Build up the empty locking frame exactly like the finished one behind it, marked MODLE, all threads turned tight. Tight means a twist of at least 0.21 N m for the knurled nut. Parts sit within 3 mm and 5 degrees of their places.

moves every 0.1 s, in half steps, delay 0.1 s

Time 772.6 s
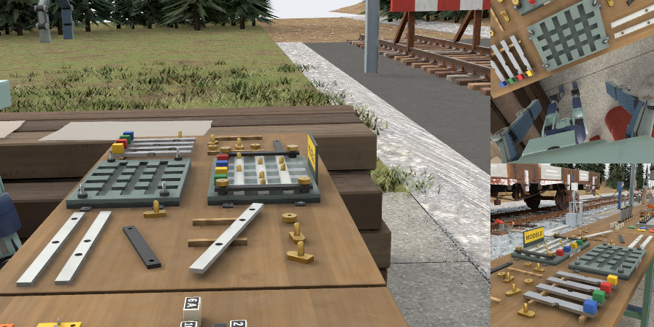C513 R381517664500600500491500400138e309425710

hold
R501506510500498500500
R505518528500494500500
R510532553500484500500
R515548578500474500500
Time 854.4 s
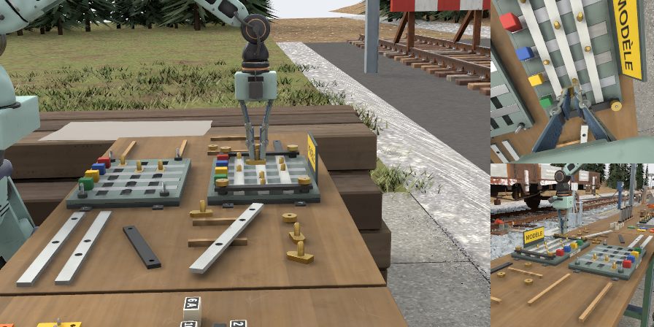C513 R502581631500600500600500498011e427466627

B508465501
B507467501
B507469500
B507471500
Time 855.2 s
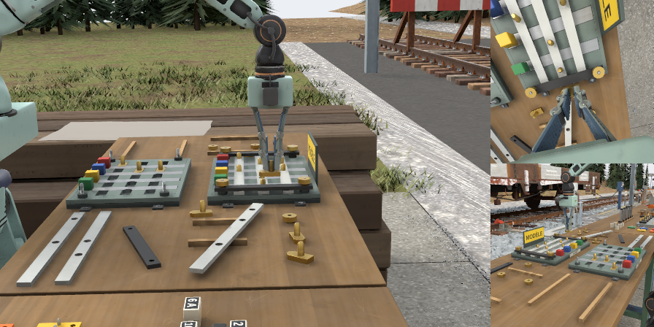C513 R509581604500600500600500498011e434466600

B504481500
B504483500
B503486500
B503489500
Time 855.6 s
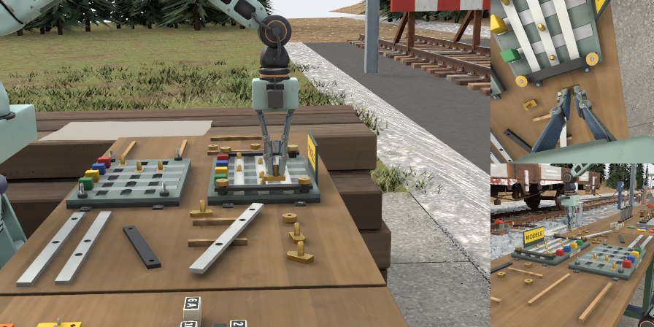C513 R511581596500600500600500498011e436466592

B502491500
B502494501
B501496501
hold
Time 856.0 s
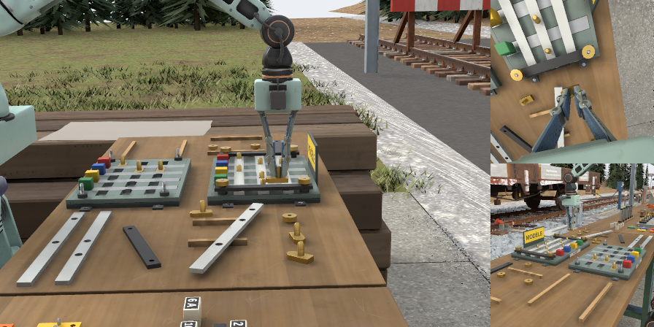C513 R512581592500600500600500498011e437466588

hold
hold
R484500512500506500500
R467500528499514502500
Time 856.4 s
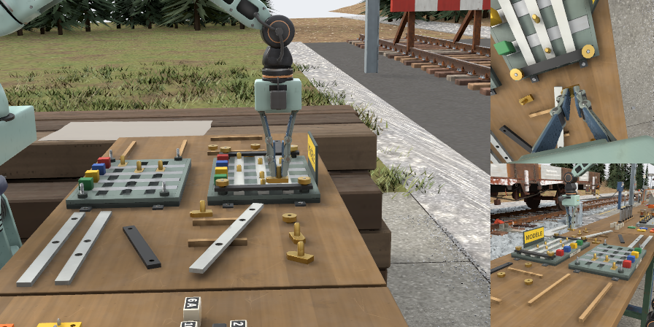C513 R512581592500600499600500497011e437466588

R441498550497526501500
R424496566496538503500
R409496576495550504500
R404498580494560506500
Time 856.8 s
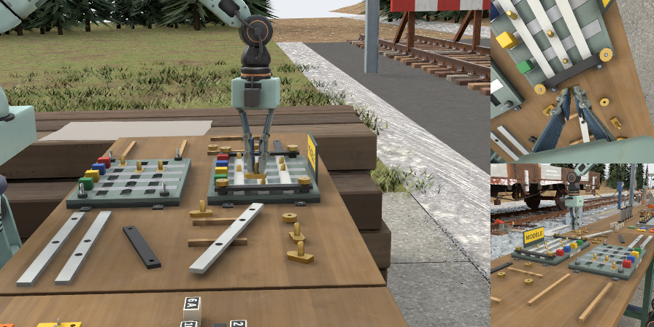C513 R498581604498600498597501475011e431460595

R404500580495568509500
R403500582497572510500
R403498584500576509500
R403498584500574509500e449482548
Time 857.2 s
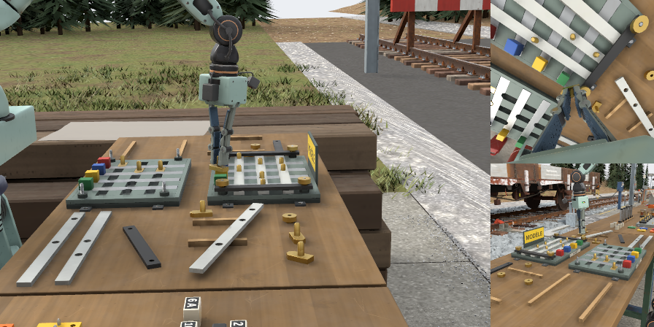C513 R476581622491600498572505431011e420454608

R401498583500574509500e448482545
R403500582502568508500e450482534
R403502582503562506500
R407506579503554506500
